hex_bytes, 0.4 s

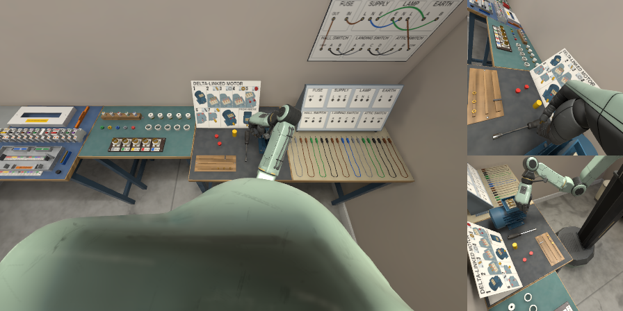R 114 703 515, 0 100 1, -65 -1 76, 0, tips 19 45 149, 22 69 150, 8 54 76, -13 52 68. Base. Camera 914, 0 88 48, 100 0 0

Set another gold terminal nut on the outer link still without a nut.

4EF70F6BA80A80371FFFF8117FD801800800800800800800800800800800800800
